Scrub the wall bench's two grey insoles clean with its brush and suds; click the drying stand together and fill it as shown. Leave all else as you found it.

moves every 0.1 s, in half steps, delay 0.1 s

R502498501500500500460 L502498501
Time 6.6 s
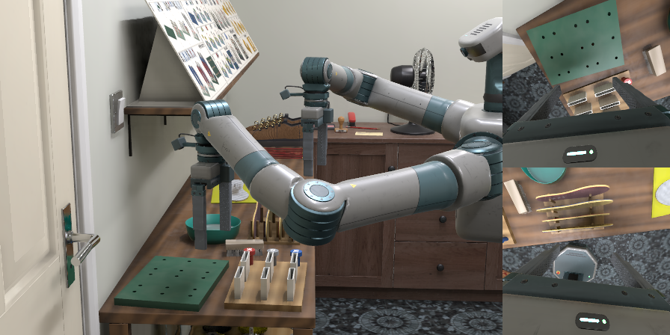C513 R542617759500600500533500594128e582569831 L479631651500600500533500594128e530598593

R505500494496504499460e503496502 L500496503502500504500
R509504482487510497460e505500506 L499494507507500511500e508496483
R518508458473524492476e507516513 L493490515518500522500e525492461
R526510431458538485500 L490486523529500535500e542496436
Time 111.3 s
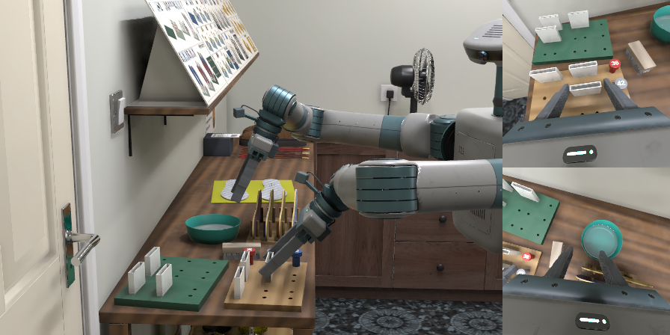C513 R488627726458591499497500600064e542592803 L506650659432573507511500599086e560581571

hold
hold
hold
L503498500500500500460
L503498500500500500460
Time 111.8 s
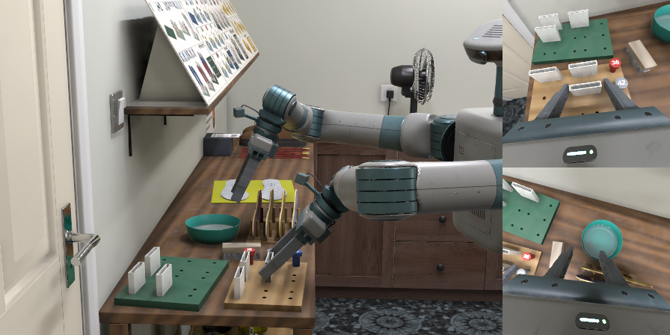C513 R488627726458591499497500600064e542592803 L506650659432573507511500599085e559582571

L503498500500500500460
L503498500500500500490
L503496500500500500490
L503494500500500500490
L501486498
L501472498
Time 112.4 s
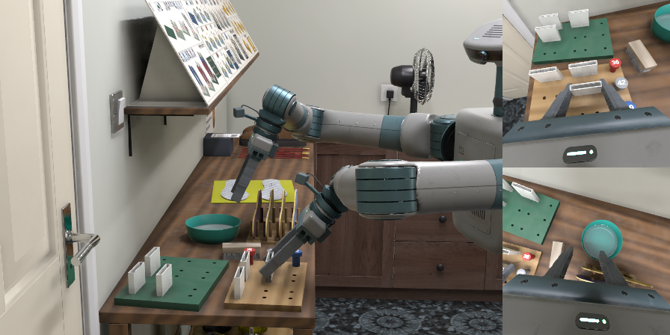C513 R488627726458591499497500600064e542592803 L507650659432573507511500599068e559582572

L494452498
L483430499e508448499
L458416502498502499500
L425414508500504497500
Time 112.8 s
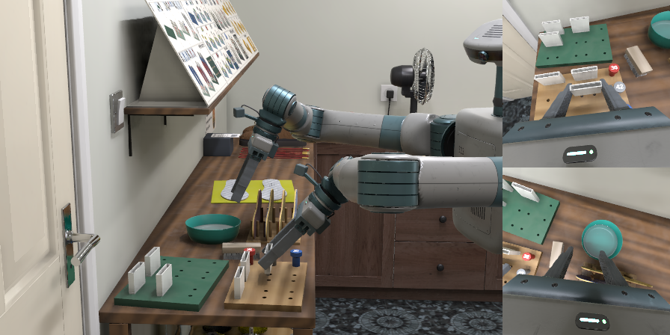C513 R488627726458591499497500600064e542592803 L505644658432573507511500599068e560577571

L393434510500506497500
L365466514500506500500e483494535
L349498514500506503500e473520545
L341524515500506503500e463538560
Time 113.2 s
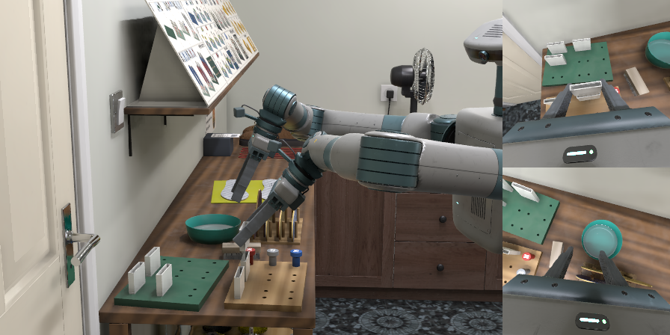C513 R488627726458591499497500600064e542592803 L489632660434574509514501599068e560570574

L349540514502506504500e462550562
L367550511
L403552508502504504500
L439548503
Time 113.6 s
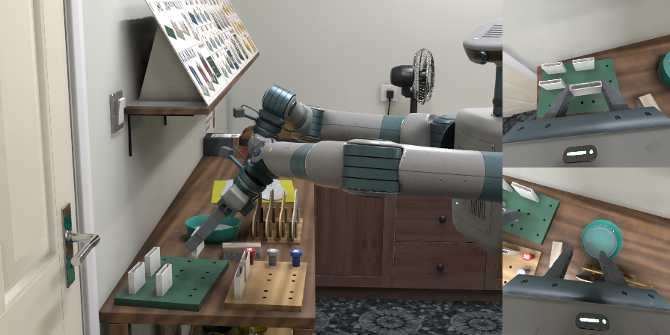C513 R488627726458591499497500600064e542592803 L463638663434574511517500599068e554576584

L472538501
L491526498
L498514499
hold
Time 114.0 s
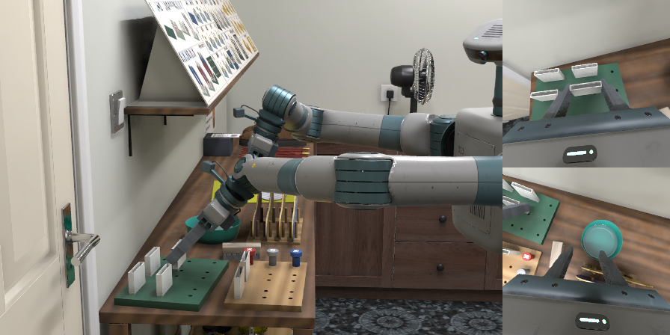C513 R488627726458591499497500600064e542592803 L455645664433573512518500598068e552582588

hold
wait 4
L504496498
hold
L504496498
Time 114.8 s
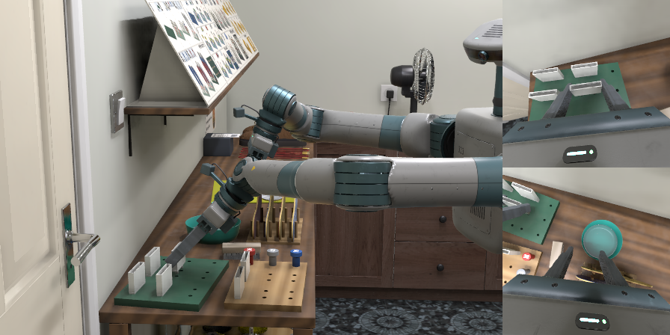C513 R488627726458591498497500600064e542592804 L455646664433573512518500598068e552583588

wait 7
L501500498500502500500
L501502498
L501506498499502502500
L503508500499502502500
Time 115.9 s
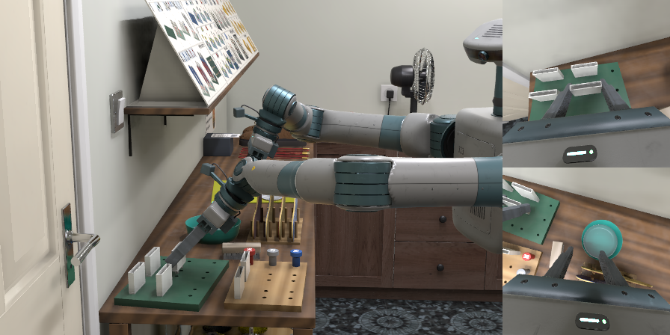C513 R488627726458591498497500600064e542592803 L455646664433573512519500598068e552583588

L503510500
L503512500
L501516498
L501520498
